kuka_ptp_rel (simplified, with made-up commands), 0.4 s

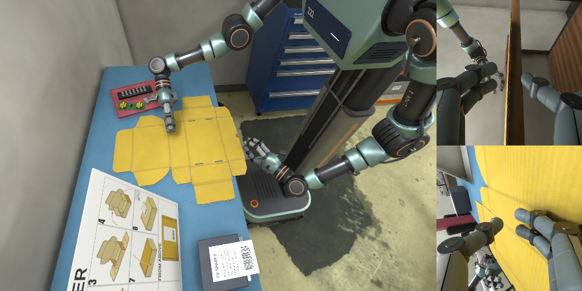R joints 37 -1 35 57 -83 73, 564 -29 42, -7 84 -54, 3 -54 -84, 14, tips 0 -16 145, 12 14 147, -12 15 147. L joints -31 3 77 118 -67 -139, 274 67 2, 56 -83 0, 0 0 -100, 29, tips 0 24 146, 12 -23 147, -12 -23 147. Torso joints 783. Base. Camera 516 517 662, -15 -57 -81, -98 18 6

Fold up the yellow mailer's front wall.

R: PTP_REL {A1 -0.52, A2 -0.02, A3 -1.20, A4 -0.45, A5 2.36, A6 -1.56}
L: PTP_REL {A1 4.77, A2 -1.01, A3 -1.80, A4 -2.22, A5 1.36, A6 2.90}
L: GRIP(13.5)
L: SET_thumb({thumb_x 0.0, thumb_y -5.2, thumb_z 0.0})
L: SET_index({index_x 0.0, index_y 5.0, index_z 0.0})
L: SET_middle({middle_x 0.0, middle_y 5.0, middle_z 0.0})
